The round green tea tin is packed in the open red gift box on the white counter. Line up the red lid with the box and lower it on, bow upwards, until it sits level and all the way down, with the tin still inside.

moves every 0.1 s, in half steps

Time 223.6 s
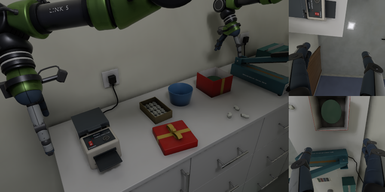C532 R602601516500600500449500586126t500425646i512574647m488574647e645515468 L438577341500600500551500414126t500575645i512426647m488426647e514503350

R508496495 L510496499t500499500i500501500m500501500
R508498501502504502500 L514500505500506498500t500491500i500509500m500509500
R511502509508510501500 L521506512500516494500t500488500i500512500m500512500
R514508521512518503500 L534516527501532490500t500489500i500511500m500511500
R520512529518526505500 L545524541501546484500t500489500i500511500m500511500
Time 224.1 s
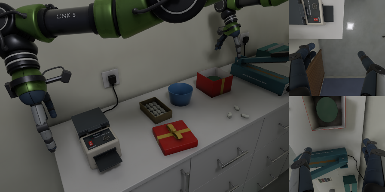C532 R603602519499600505455496589126t500425646i512574647m488574647e647518467 L441579344504600500541498409107t500563646i512438647m488438647e516509351

R523510534521532508500 L562532555501560482500t500489500i500511500m500511500
R529508532523536508500 L577536566501570482500t500489500i500511500m500511500
R532504530521536508500 L594540573503574484500t500489500i500511500m500511500
R534500525521536508500 L604536576503570486500t500489500i500511500m500511500
R538496521521536508500 L608534576503566490500t500489500i500511500m500511500
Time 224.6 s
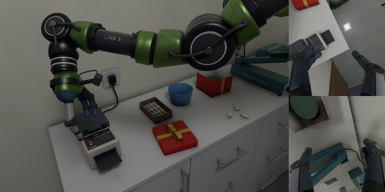C532 R609604526497598521480479596126t500425646i512574647m488574647e656533462 L458587359516599496491497400075t500547646i512455647m488455647e534536359

R539494515519536511500 L610532576504560494500t500489500i500511500m500511500
R541492509517534511500 L610534576506556498500t500489500i500512500m500512500
R538490503515530509500 L610534576506552500500t500496499i500503499m500503499
R532490502511524507500 L608536576508550499500t500486497i500511498m500511498
R524490500508518505500 L608540576508548501500t500496499i500503499m500503499
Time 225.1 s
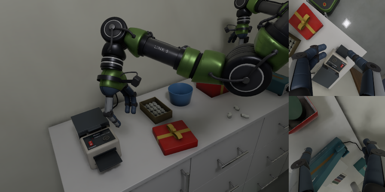C532 R616602528497595532503468595126t500425646i512574647m488574647e665545454 L481595375515599493452501412047t500532644i512468646m488468646e558556362

R516494499504512504500 L606544574510548501500t500487498i500511499m500511499
L604548574510546503500t500503501i500499501m500499501
L602552574510546503500
L600558573510546503500
L596566571512548503500
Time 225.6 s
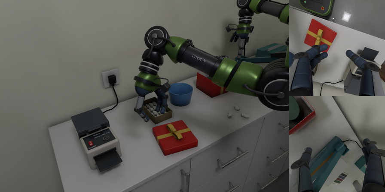C532 R617602528497594533507467594126t500425646i512574647m488574647e666547453 L503606391510599495424505435046t500532645i512469646m488469646e580565359

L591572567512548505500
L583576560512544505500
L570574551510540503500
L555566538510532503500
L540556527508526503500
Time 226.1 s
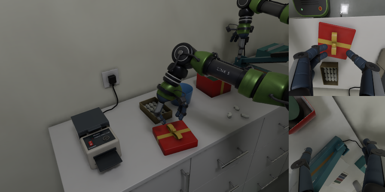C532 R617602528497594533507467594126t500425646i512574647m488574647e666547453 L518622403507600500408506461047t500533645i512468647m488468647e595568353

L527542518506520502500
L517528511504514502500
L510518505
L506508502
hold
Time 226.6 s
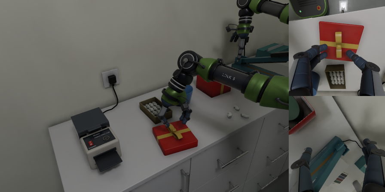C532 R617602528497594533507467594126t500425646i512574647m488574647e666547453 L521627405506600502405506468047t500533645i512468647m488468647e598569350

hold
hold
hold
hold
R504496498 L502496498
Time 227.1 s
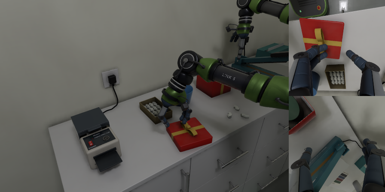C532 R617602528497594533507467594126t500425646i512574647m488574647e666547453 L521627405506600502405506468047t500533645i512468647m488468647e598569350

hold
hold
hold
L514500501
L529500506500500502500
L547500512
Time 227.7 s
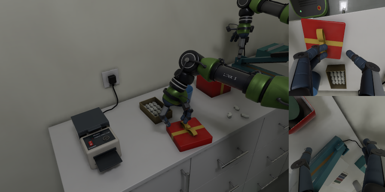C532 R618601528497594533507467594126t500425646i512574647m488574647e666547453 L523627406506600502405506468047t500533645i512468647m488468647e599569350

L557498516
L557498514
L549502512
L535504509
L523504506
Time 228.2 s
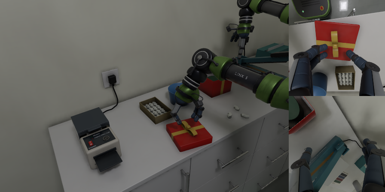C532 R618601528497594533507467594126t500425646i512574647m488574647e666547453 L534628409505600502405505468047t500533645i512468647m488468647e603569346

L512502501500500498500
hold
hold
hold
L500514500t500496500i500504500m500504500
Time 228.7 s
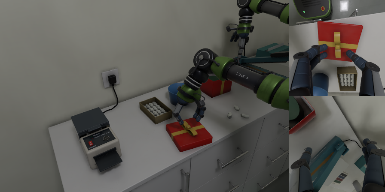C532 R618601528497594533507467594126t500425646i512574647m488574647e666547453 L535628409506600502405506468047t500533645i512468647m488468647e603569346

L500530500i500505500m500505500
L500542500502500500500t500496500
L500544500t500496500i500505500m500505500
L500538500t500496500i500505500m500505500
L500528498t500496500i500505500m500505500
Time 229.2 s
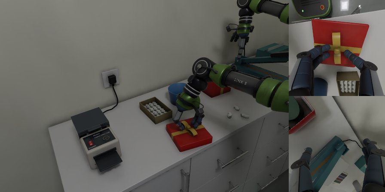C532 R618601528497594533507467594126t500425646i512574647m488574647e666547453 L535637410506600502405506468033t500526645i512476646m488476646e602569347

L502516498t500496500i500505500m500505500
L502510498t500496500i500505500m500505500
Lt500496500i500505500m500505500
Lt500496500i500505500m500505500
Lt500496500i500505500m500505500
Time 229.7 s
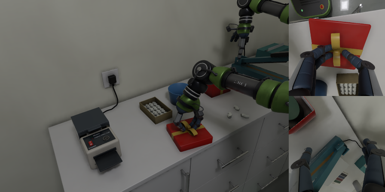C532 R618601528497594533507467594126t500425646i512574647m488574647e666547453 L535638409506600503405506468021t500521645i512482647m488483647e602569347

Lt500496500i500500499m500505500
Lt500496501i500499500m500505500
Lt500496501m500505500
Lt500496500m500501500
Lt500494500
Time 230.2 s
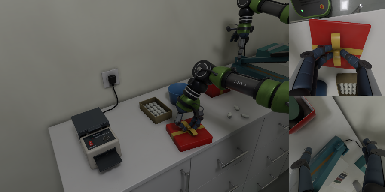C532 R618601528497594533507467594126t500425646i512574647m488574647e666547453 L535638409506600503405506468016t500516646i512481647m488485647e602569347

L502496498t500497499i500502500m500504499
L502488498t500495498i500505498m500508497
L502472500500504500500i500506498
L502450502500512500500t500495498i500506498m500508497
L505426510500520500500t500494498i500504499m500507498
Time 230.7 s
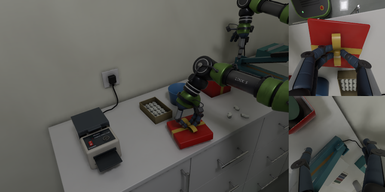C532 R618601528497594533507467594126t500425646i512574647m488574647e666547453 L535633410506600502404506472013t500515646i512483646m488487647e603569346

L512402519500530500500
L521390535500536500500
L530390552500540500500
L540404573500544500500
L547424591500546500500
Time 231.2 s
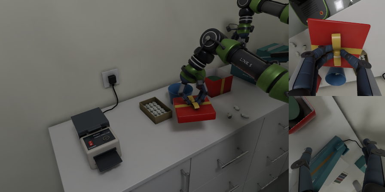C532 R618601528497594533507467594126t500425646i512574647m488574647e666547453 L540611420506600500400506500013t500515646i512483646m488487647e602569348

L556446602500546500500
L560464608500546498500
L563478612500546498500
L563486613502544498500
L563494615502544500500
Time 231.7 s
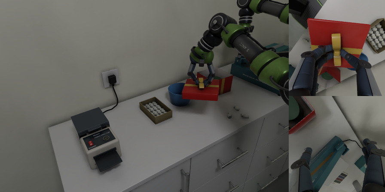C532 R618601528497594533507467594126t500425646i512574647m488574647e666547453 L553605444506600498406506533013t500515646i512483646m488487647e598568359

L563498615502544500500
L565502615502544500500
L563502615502544500500
L563504613502544498500
L563506613502544498500
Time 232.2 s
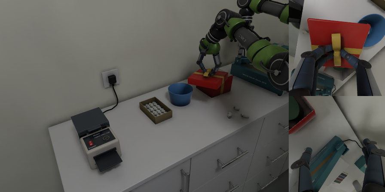C532 R618601528497594533507467594126t500425646i512574647m488574647e666547453 L567606469505600496422507562013t500515646i512483646m488487647e597564375

L563506613502544500500
L563506613502544500500
L558506608502542500500
L554508596502538500500
L542506579502530500500
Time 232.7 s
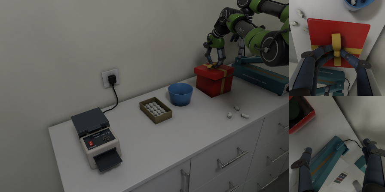C532 R618602529497594533507467594126t500425646i512574647m488574647e666547453 L579608493504600494445507583013t500515646i512483646m488487647e598555394

L535506560502524500500
R500498496 L523504540502518500500
L516502525
L509500513502506500500
hold
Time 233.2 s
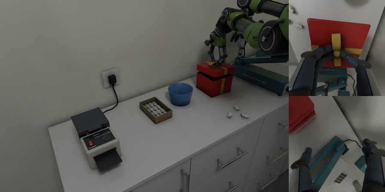C532 R618602528497594533507467594126t500425646i512574647m488574647e666547453 L584609501503600495454506588013t500515646i512483646m488487647e599550401

L500498500
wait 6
L500498496
hold
Li500502500
hold
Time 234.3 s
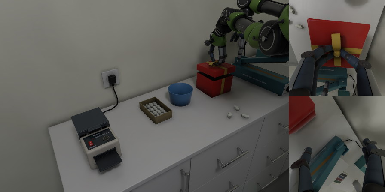C532 R618602528497594533507467594126t500425646i512574647m488574647e666547453 L584609501503600495454506589013t500515646i512483646m488487647e599550402

hold
L500502496504502500500
L500508494508502499500
L500512494510502499500
L500516494510502499500
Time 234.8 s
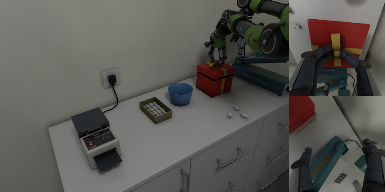C532 R618602528497594533507467594126t500425646i512574647m488574647e666547453 L584611501503600499455502589013t500515646i512483647m488487647e599552399

L500514496
L500514496
L500516498
L500516498
L500518498
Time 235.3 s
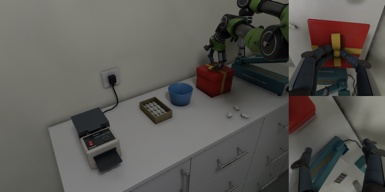C532 R618602528497594533507467594126t500425646i512574647m488574647e666547453 L583614501503600501455501590013t500515646i512483647m488487647e598553398

L502520496
L502522496
L502522496
L500520498
L500516498
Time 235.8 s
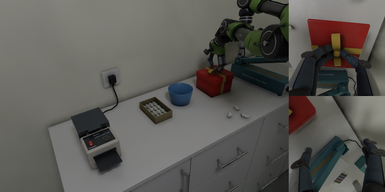C532 R618602528497594533507467594126t500425646i512574647m488574647e666547453 L584619501503600501456501590013t500515646i512483647m488487647e599552398

L500510498
hold
hold
hold
L500496496t500495498m500505498
L500494496t500498500i500501500m500502500
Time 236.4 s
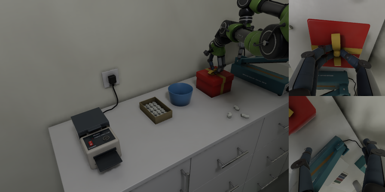C532 R618602528497594533507467594126t500425646i512574647m488574647e666547453 L584620501503600501455501590013t500515646i512483647m488487647e598552399

L500492498t500501500i500499500m500499500
L500486498t500502500i500498500m500498500
L500474498t500503500i500496500m500497500
L500456494t500504500i500495500m500496500
L503432484t500512500i500488500m500487500
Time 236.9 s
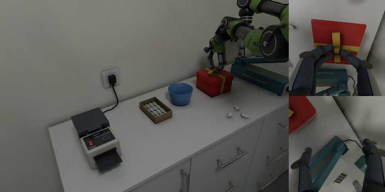C532 R618602529497594533507467594126t500425646i512574647m488574647e666547453 L584615500503600501455500590022t500519646i512478647m488483647e599553398

L504412468t500516499i500486499m500483499
L508404445i500490499m500486499
L510408427i500495500
L510424423t500503500
L509444431
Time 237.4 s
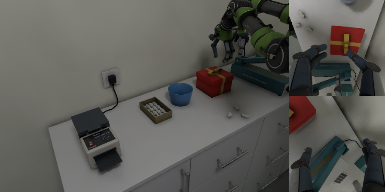C532 R618601528497594533507467594126t500425646i512574647m488574647e666547453 L585597488503600502455500590050t500534645i512467647m488467647e600559388

L507468455
hold
L501496492
hold
hold
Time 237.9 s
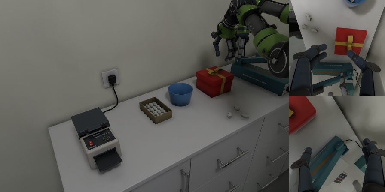C532 R618602529497594533507467594126t500425646i512574647m488574647e666547453 L586594485503600501456501590050t500535645i512467647m488467647e600560384

hold
hold
hold
L500498498
hold
hold
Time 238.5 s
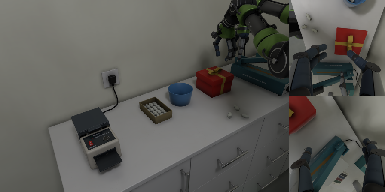C532 R618602528497594533507467594126t500425646i512574647m488574647e666547453 L586594484503600501455501590050t500535645i512467647m488467647e600560384

hold
hold
hold
hold
hold
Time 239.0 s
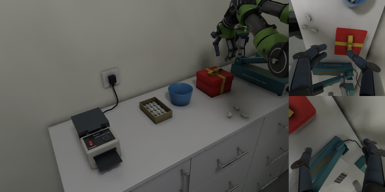C532 R618602528497594533507467594126t500425646i512574647m488574647e666547453 L586594484503600501455501590050t500535645i512467647m488467647e600560384

done
